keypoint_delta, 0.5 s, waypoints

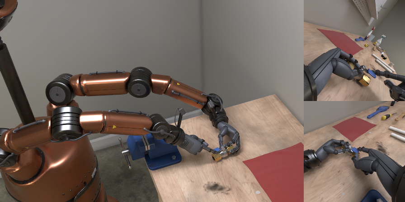R 64 1126 1064, 35 68 64, 66 31 -68, 0, tips 27 65 80, 27 108 93, 4 34 54, -8 32 49. L 157 1142 1048, -36 16 -92, -93 -9 35, 11, tips 10 -21 104, 17 -32 97, 5 -57 106, -10 -65 102. Camera 1181, -7 65 76, 99 10 0

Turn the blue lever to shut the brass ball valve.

R503505514481492515482494517t500500500i494454513m500500500r500499501 L499504487518502492499500501t508457476i500499500m499515493r500508498
